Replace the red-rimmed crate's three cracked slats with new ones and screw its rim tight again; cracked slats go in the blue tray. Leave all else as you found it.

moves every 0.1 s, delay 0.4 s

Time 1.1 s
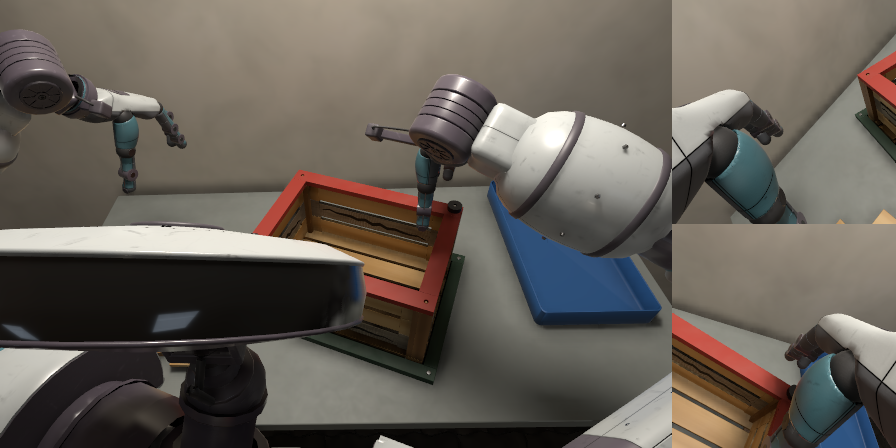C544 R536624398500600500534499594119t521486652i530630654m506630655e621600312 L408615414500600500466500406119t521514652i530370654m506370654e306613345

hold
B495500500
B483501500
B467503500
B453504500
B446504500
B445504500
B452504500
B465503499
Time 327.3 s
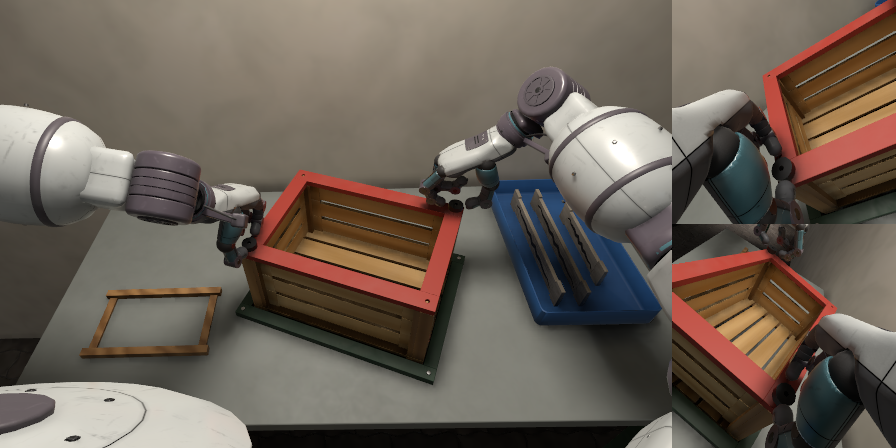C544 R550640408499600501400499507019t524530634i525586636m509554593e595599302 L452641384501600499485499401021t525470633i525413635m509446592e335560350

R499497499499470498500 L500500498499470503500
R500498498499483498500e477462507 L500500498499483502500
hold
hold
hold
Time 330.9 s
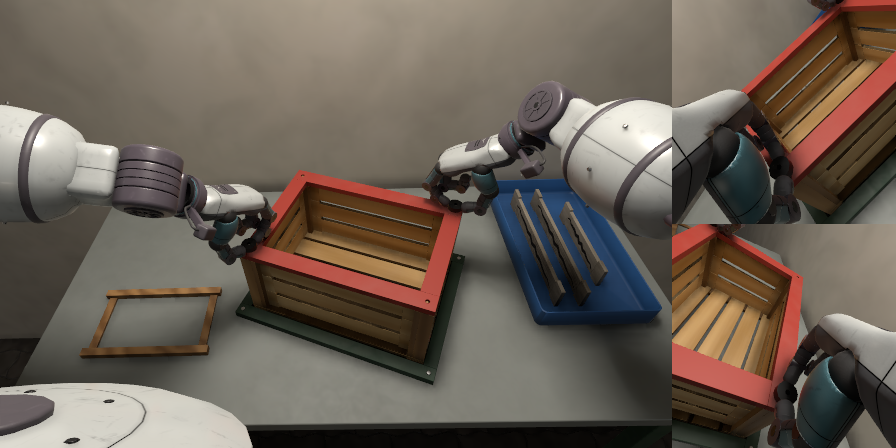C544 R551641408500600499417501556009t524536633i527578635m509554581e597572289 L453642384498600501437500422010t524464633i527423635m509446582e327558342

R500501499500523499500 L501499501499522500500
R500501499500523499500e479466497 L501499501499522500500
R500501499500523499500e489482497 L501499501499523500500
R500501499500523499500e497494498 L501499501499523500500
R500502499500524499500e499498499 L501499500499524500500
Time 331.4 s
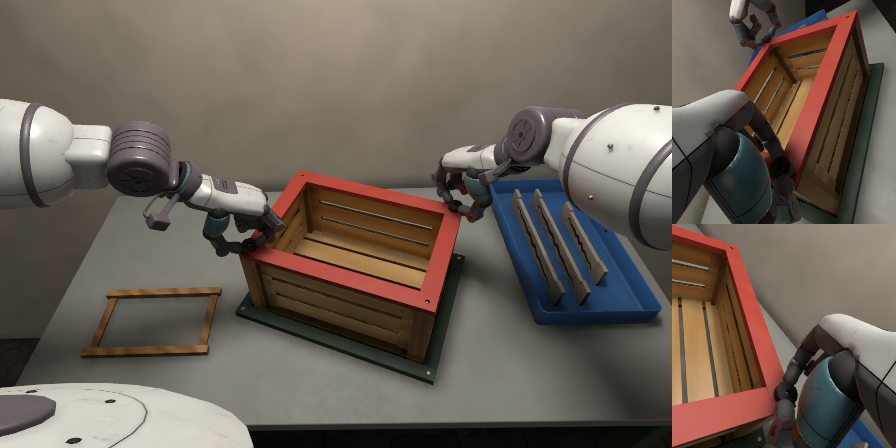C544 R551641408499600499455500589010t524536633i527578635m509556579e593555281 L453642384500600501407500463011t525464633i527423635m509444579e322564342

R500501499500525499500e497498502 L501499500499525500500
R500501499500525499500e496498504 L501500500499525500500
R500501499500527499500e497502507 L501500500499527500500
R499502499500533499500e499511513 L501500500500533501500
R500502499499539499500e501520520 L501500499500539501500
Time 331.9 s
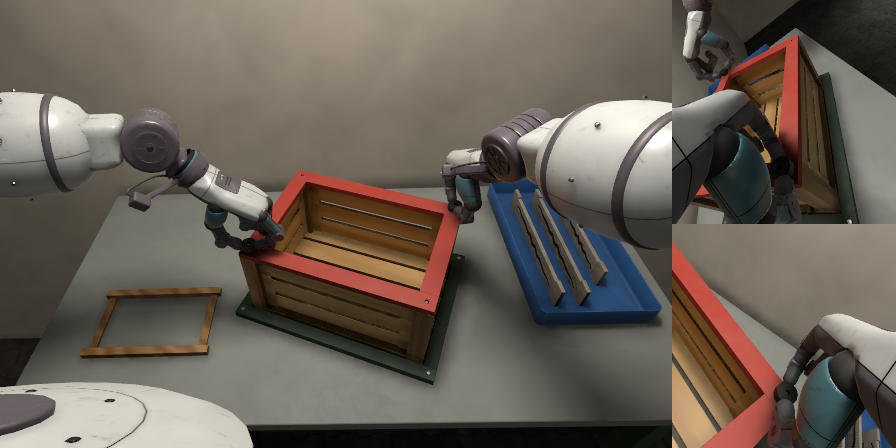C544 R551641407499600500495500600010t524536633i527578635m509556579e588547280 L453642384500600501400500504011t525464633i527423635m509444578e324572348

R500502499499544499500e494519528 L502500499499544501500
R499502500499550499500e483515536 L502500499499549501500
R499501500499553498500e475514542 L501500499499553501500
R499501500499555498500 L501500498500555502500
R499502500499555499500 L500500498500556502500
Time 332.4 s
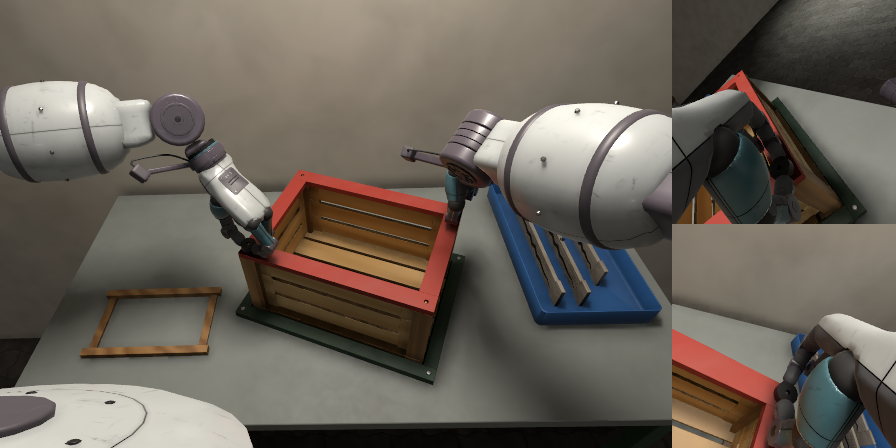C544 R551641406499600500549500587010t524536633i527578635m509556579e588551284 L454642384501600501417500556011t525464633i527423635m509444578e333577357

R498502500498557499500e459509544 L500500498500557502500
R498501500498558499500 L499500498501558502500
R498501501498550499500e468515533 L499500499501550502500
R499501500498537499500 L499500499501537502500
R499501500498521499500 L500500500501521502500
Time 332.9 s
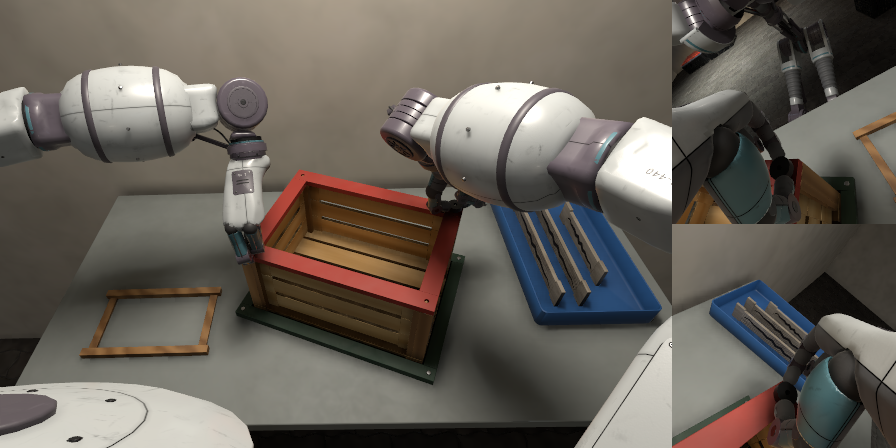C544 R551641406499600501599501513010t524536633i527577635m509556579e577557304 L454642383502600500496500600011t525464633i527423635m509444578e356577370

hold
hold
hold
Rt501505498i501494498 L500499500t500495498i500506498
R500500500t500501500i500499500 L500498500t500499500i500501500
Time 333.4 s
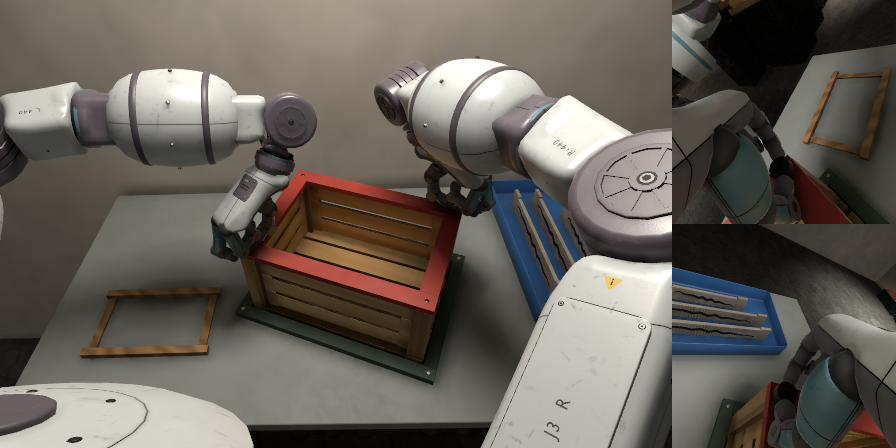C544 R550641406500600501582500442010t524536633i527578635m509556579e564563318 L454642383501600500565499576011t524464633i527423635m509444578e370576375

R500499500t500499500i500501500 Lt500501500i500499500
R501499500500498501500 L500498500500498500500
R501499500500488501500t500499500i500501500 L500498500500488500500t500501499i500500499
R501499500500475500500t500498500e511489486 L501498501500475500500t500501499i500499499
R501499499501460500500t500495501i499504500 L501498501500459500500t500505500i500496499
R502499499501447501500t500493501i499508499m500499506e532484466 L501499501500447500500t500506500i499492499m500501506e466505489
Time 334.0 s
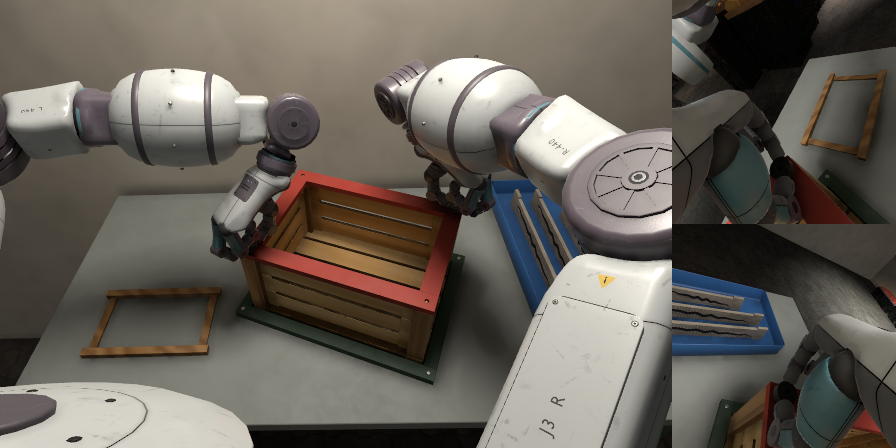C544 R550641406500600500580499440011t524536633i527578636m509556579e563563319 L454642383500600500567500574012t524465634i526422636m509444578e370575375

R502498500501441501500t500496500i499507499m500498509 L500499502500441500500t500504501i499493500m500501507
R501498500501439501500t500500499i499503500m500498509e544495455 L500500502500439499500t500500501i499497500m500500507
R501500500501439501500t500502499m500500507 L499500502500439498500t500498500m500500508
R501499500501440501500m500501505e547514454 L499499502500441498500m500500507
R501499501501446502500 L499499501500446498500m500500506
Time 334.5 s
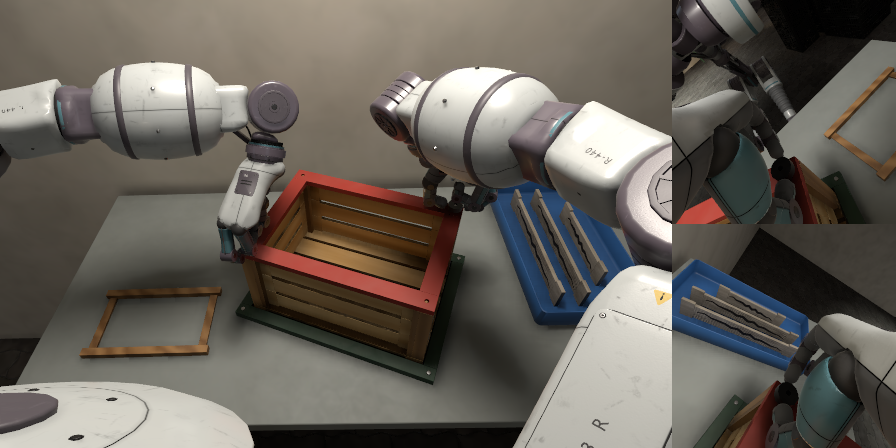C544 R551641406500600499599500490019t524530634i526583635m509555580e572558309 L454641383499600501519499598019t524470633i526417635m509445579e362575372

R501499501501452502500e534520466 L499499501500451498500m500500503
R501500501501456502500m500500501 L498500501500456498500
R501500502502460502500 L498500501501460498500
R501500502501463502500 L499500500501463499500
R501500502501465502500e518536492 L499499500501465499500
